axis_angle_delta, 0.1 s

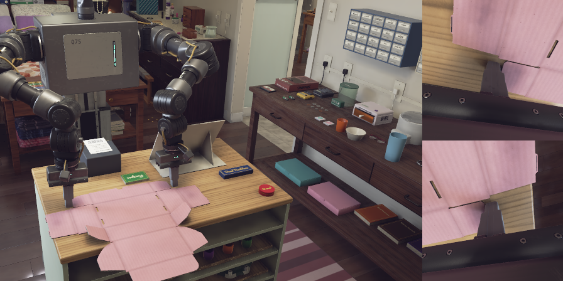R 582 -246 13, 5 -4 -100, -5 -100 4, 0. L 595 100 13, 6 4 -100, -4 -100 -4, 0. Base. Camera 1722 -448 771, -77 47 -43, 49 87 7

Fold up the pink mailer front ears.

right position: 0.1 0.9 -0.3; rotation: 0.77 0.39 0.51 0.5; gripper: 0.0
left position: 0.0 -1.0 -0.4; rotation: -0.81 0.50 -0.29 0.4
base: 0.0 0.0 0.0
